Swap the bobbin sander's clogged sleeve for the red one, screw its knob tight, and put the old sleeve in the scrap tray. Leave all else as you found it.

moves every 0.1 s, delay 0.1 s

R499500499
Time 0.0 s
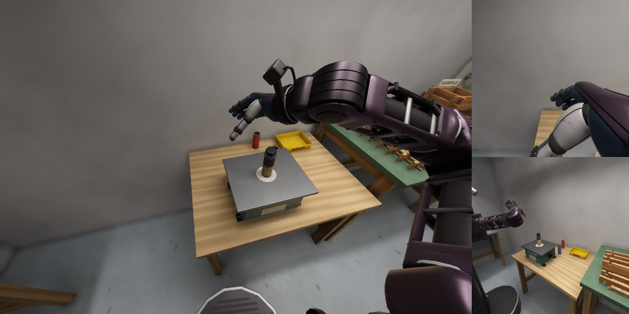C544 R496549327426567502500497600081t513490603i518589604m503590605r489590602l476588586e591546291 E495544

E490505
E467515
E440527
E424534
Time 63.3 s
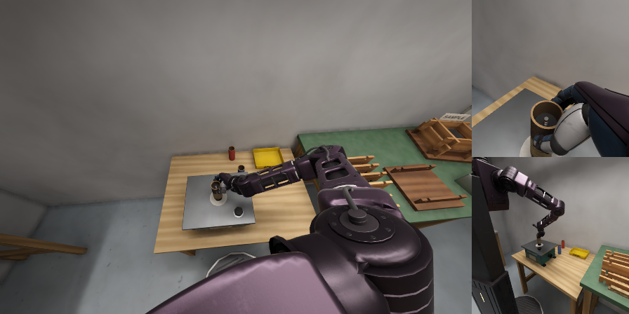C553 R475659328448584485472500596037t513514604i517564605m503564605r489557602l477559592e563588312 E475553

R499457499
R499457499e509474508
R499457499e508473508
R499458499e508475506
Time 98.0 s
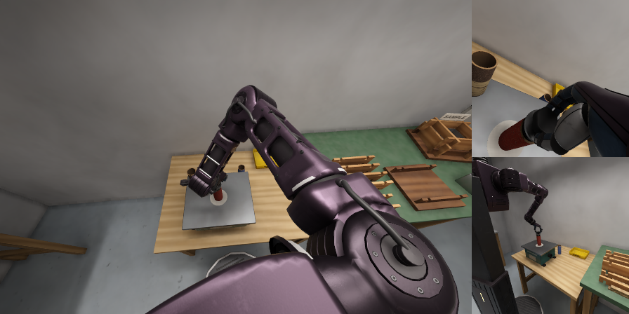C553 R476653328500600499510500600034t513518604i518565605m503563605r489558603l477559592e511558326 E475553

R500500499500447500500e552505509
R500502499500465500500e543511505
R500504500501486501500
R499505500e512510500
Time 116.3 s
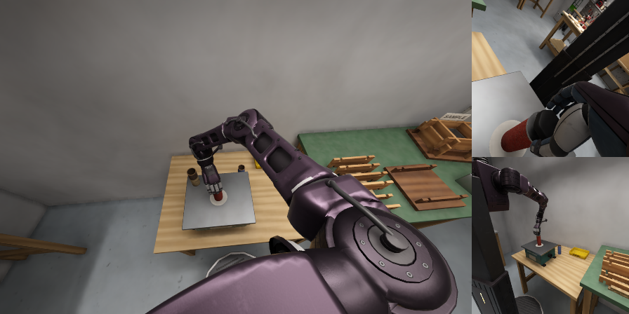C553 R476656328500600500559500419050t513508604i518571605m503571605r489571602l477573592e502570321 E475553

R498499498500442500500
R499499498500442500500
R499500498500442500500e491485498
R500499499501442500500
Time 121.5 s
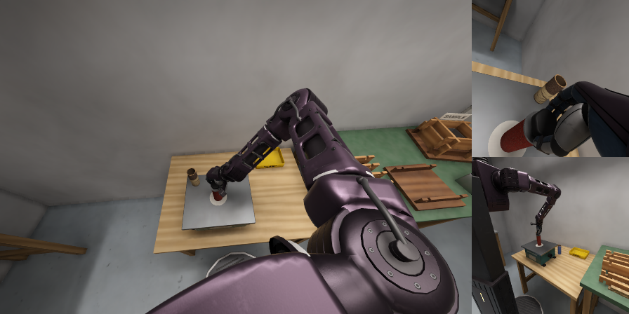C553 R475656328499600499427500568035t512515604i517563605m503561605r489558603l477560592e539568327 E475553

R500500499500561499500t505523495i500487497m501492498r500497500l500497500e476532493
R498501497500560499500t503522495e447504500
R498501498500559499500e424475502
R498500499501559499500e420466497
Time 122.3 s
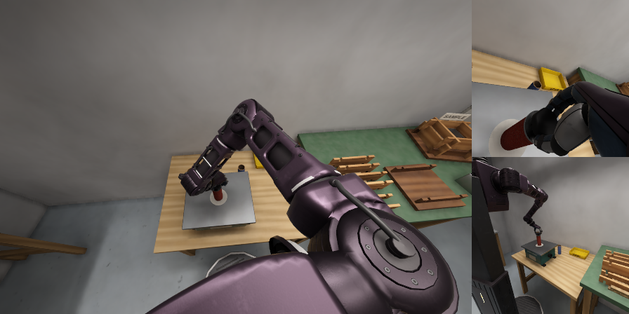C553 R476656328500600500573500568034t512516604i518563605m503561605r489555602l476557592e503565323 E475553

R499500501500513500500
Rt505520496i499488498
hold
Rt504518496i499489498m500493498
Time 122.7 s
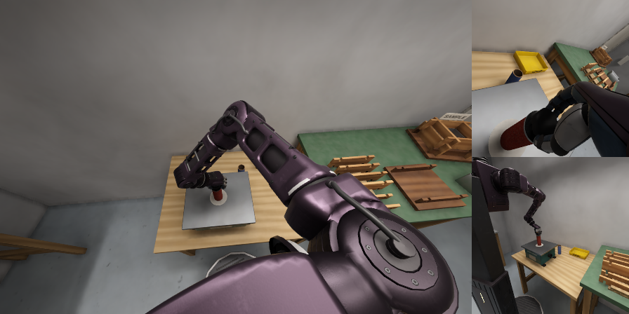C553 R475656328500600499585501552034t512515604i518563605m503561605r489555602l476557592e501565322 E475553

Rt502508499i500495499m500497499
Rt499500500i501500500m500501500
R499500501501498500500t500497500i500502500m500503500r500503500l500503500
R499500500501496500500t500496500i500504500m500505500r500505500l500505500
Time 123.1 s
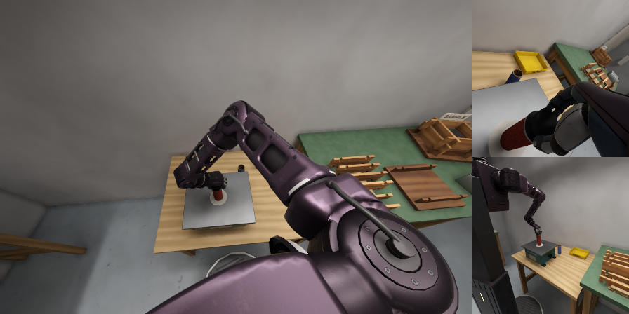C553 R475656328500600500585500553038t512513604i518565605m503563605r489556603l476557592e501565322 E475553

R499500500500489500500t501492500i500509500m501509500r500513500l499516500
R500500499500480500500t501494500i500506500m501507500l500514499
R501499499500465500500t500497500i500502500r500510500l501509499
R501499498500452500500m500501500e519495508
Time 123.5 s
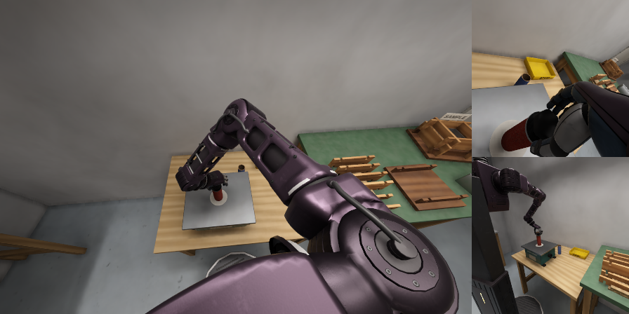C553 R475656328500600500568501574052t512507604i518571605m504571605r489569603l476573592e502563322 E475553

R500499499500444500500t500501500e533502511
R500500499500442500500e543505512
R500500499500441500500e552507511
R501500498500441501500e561509508
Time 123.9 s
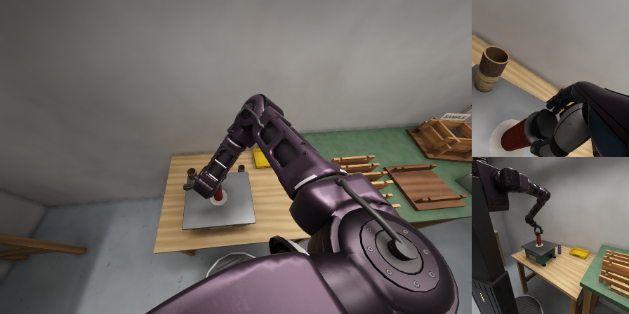C553 R475656328501600499496501600051t512508604i518571605m503571605r489571603l477573592e517564327 E475553

R500500498500441501500e565511503
R500499499501441501500e561507499
R500499500501440501500
R500499501500441501500
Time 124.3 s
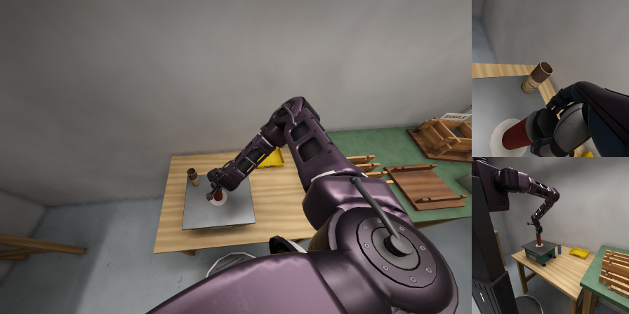C553 R475656328501600500425500566051t512508604i518571605m503571605r489571603l477573592e538565327 E475553

R499499500500441501500
R499500500500441501500
R500500500500442500500
R500499500500441500500e482498501
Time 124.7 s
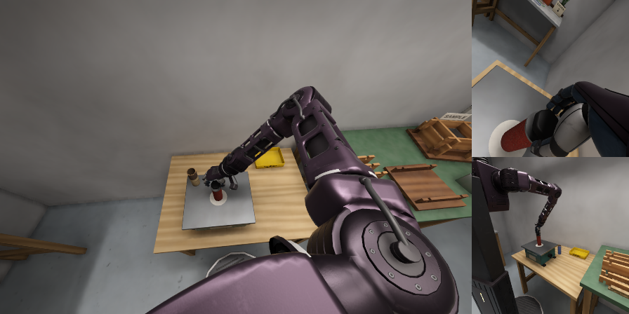C553 R475656328500600501400500492051t512508604i518571605m503571605r489571603l477573592e537560328 E475553

R499498500500441500500e481512500
R500500500500441499500e484524497
R501501500500441499500e479529495
R501500500500441499500
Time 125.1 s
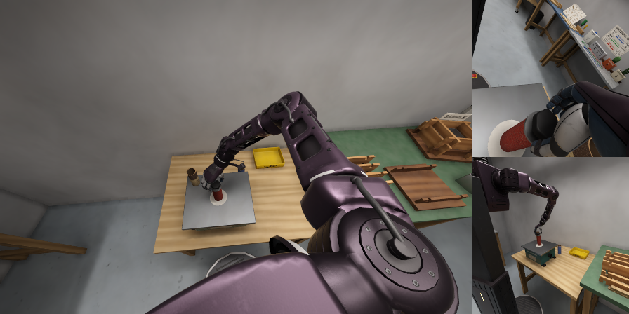C553 R475656328499600500437500422051t512508604i518571605m503571605r489571603l477573592e530567327 E475553

R499500499500441499500
R497499499500441499500
R497499498500441500500
R498499498500442500500
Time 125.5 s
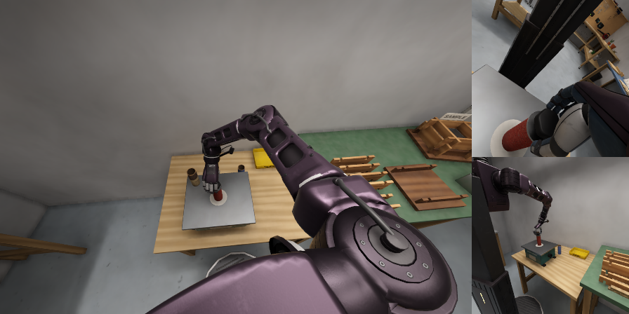C553 R476656328500600500513500401051t512508604i518571605m503571605r489571603l477573592e513571324 E475553

R499500498500441500500e458495487
R499500499501441500500
R498499499501441500500e468484490
R498499498501442500500
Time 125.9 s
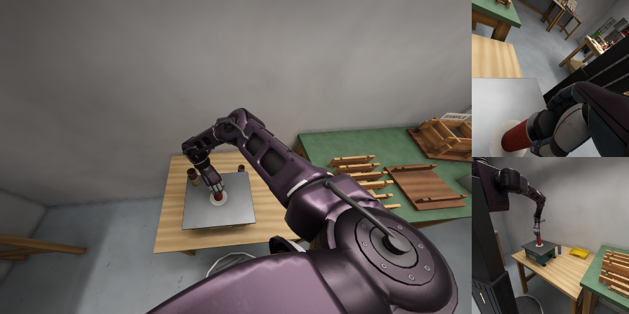C553 R476656328499600500580500440051t512508604i518571605m503571605r489571603l477573592e499568320 E475553

R499499498500441500500
R499499498500441500500e491485498
R500499499500441499500
R500499499501442500500e502489503
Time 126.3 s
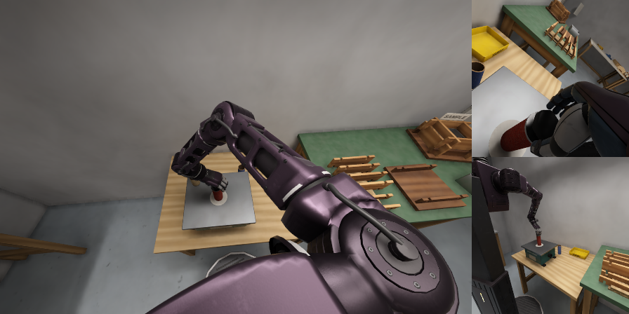C553 R476656328500600499598500517051t512508604i518571605m503571605r489571603l477573592e494562319 E475553

R500500499501442500500e510491506
R499500499500442501500e519497510
R499500499500441500500e526501512
R499500499500441500500e538506515
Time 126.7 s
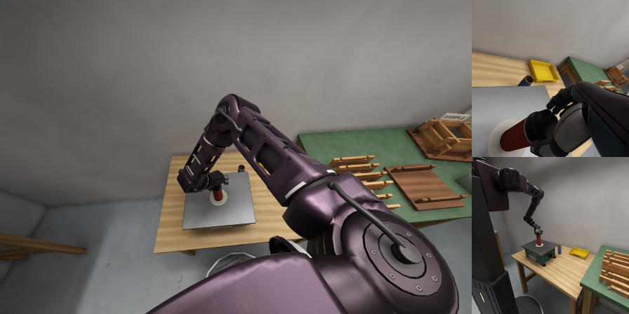C553 R476656328501600499556500583051t512508604i518571605m503571605r489571603l477573592e501560322 E475553

R500499499500442501500e545506515
R500499499500442501500e547504513
R500499499501457501500e538502509
R500500499501480501500
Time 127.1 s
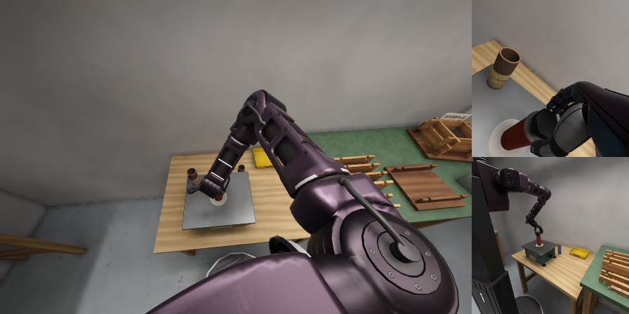C553 R475656328501600500485500599051t512508604i518571605m503571605r489571603l477573592e516561327 E475553

hold
R499500499500500500500
hold
R500500499t500508500i500492500m500492500r500492500l500492500
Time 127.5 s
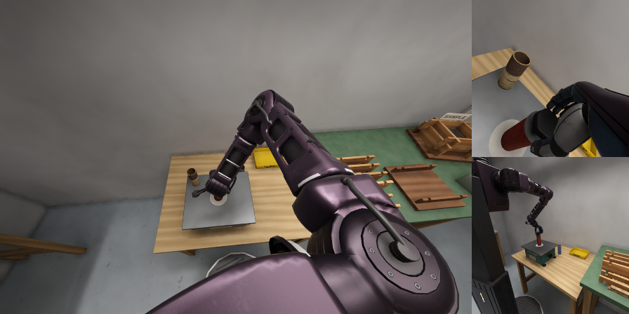C553 R475656328500600500481500598051t512508604i518571605m503571605r489571603l477573592e518562327 E475553

Rt500506500i500497500m500498500r500494500l500494500e504504500
R500500499500501500500t500501500m500499500r500498499l500497500
Rt500504500i500494500m500495500r500495499l500496500
R499499500500502500500i500495500m500495500
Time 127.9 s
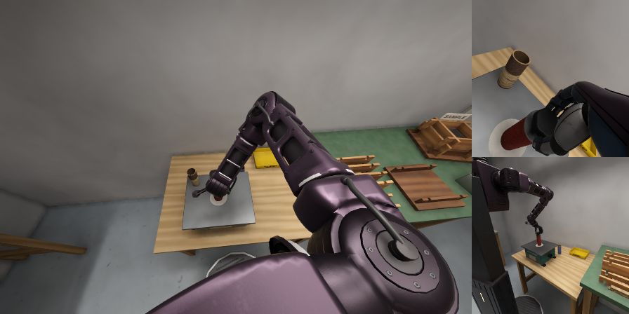C553 R475656328500600500481500598041t512513605i518566606m503567606r489565602l477567592e519563327 E475553

R499499499500505500500i500494500m500495500
R499500499500511500500t501508499i500495499m500498499r500496500l500496500
R499500499500521500500t503523494i499488497m500495498
R499500499500533500500t505535488i499481495m500492497e484510495
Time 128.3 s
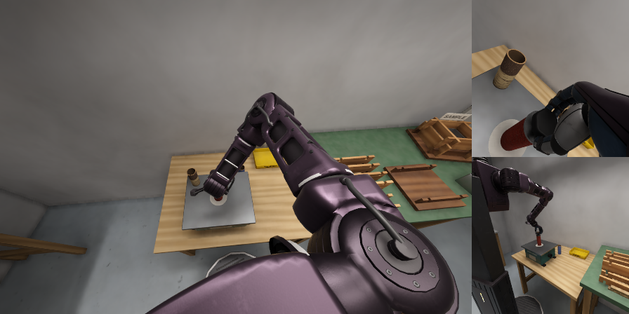C553 R475656328500600499496501600035t511515604i518563605m503562605r489559602l477561592e518564327 E475553

R499500499500546500500t505536487i499480495e473505493
R499499500501554499500i499478494m500490498r500497500l500497500e466500491
R499499500501558499500t506532489i499479495m500491498e464498489
R499500501500558499500t506528491i499482495m500492498e468497489
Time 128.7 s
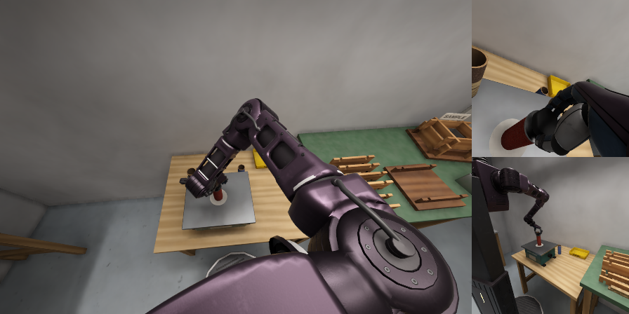C553 R476656328500600500560500580034t510516604i518563606m503562605r489557602l477558592e506566324 E475553

R500500501500558500500t505522494i499486497m501495499e474498490
R500500501500558500500t505516497i499489498m501496499e480500491
R500500501500559500500t505512498i499491498m501498499e487504493
R500500501500559500500t505509499i499493499m500498500e492506495
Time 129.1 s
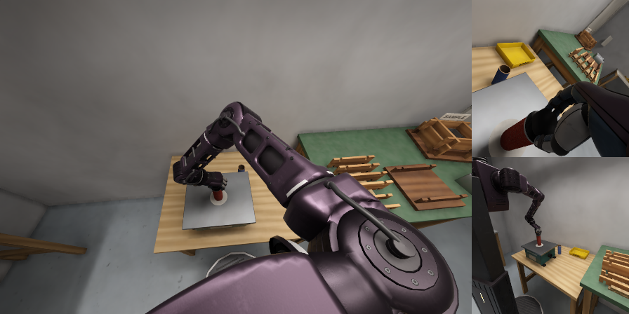C553 R475657328500600500599500514035t511515604i518563606m504562605r489556602l477558592e498566320 E475553

R500500500500559500500e497508498
R500500500500558499500t505513498i499492499e503507499
R500500501500559500500t505519496i499488498m500496499
R500500501501559500500t504522495i499487497m500495498
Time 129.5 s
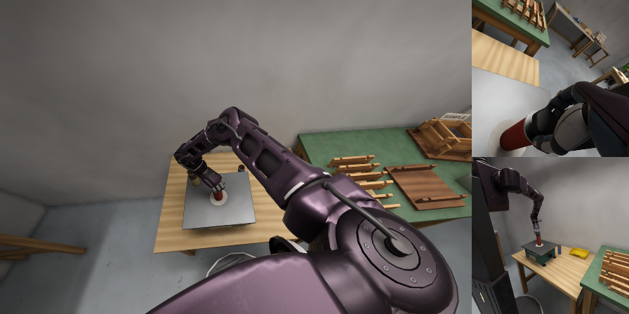C553 R475656328500600500579500439035t512515605i518563606m503562605r489556602l477558592e499569320 E475553

R501500501501559500500t504520495
R502500501500559500500
R502500500500559500500
R502500499500559500500t504521495i500485497e549500513
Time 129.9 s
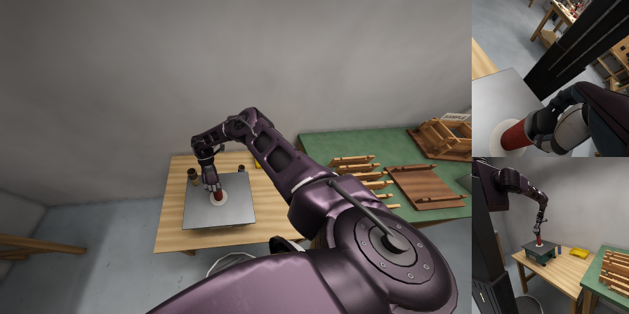C553 R475656328500600500511500401035t512516604i517564606m503562605r489556602l477558592e512570324 E475553

R502500499500559500500
R502500499500559500500
R501500499500558500500
R501500499500559500500t505520495m501495499
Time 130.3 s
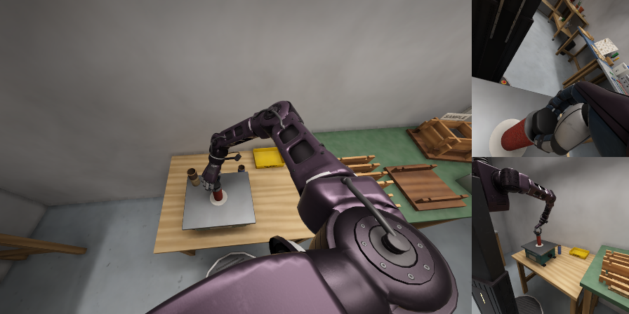C553 R475657328501600500437501422034t512516604i518563606m503562605r489556602l477558592e531568327 E475553

R501500499500560501500
R500500498500559501500
R499499497500559501500
R499499498500559501500e490482503
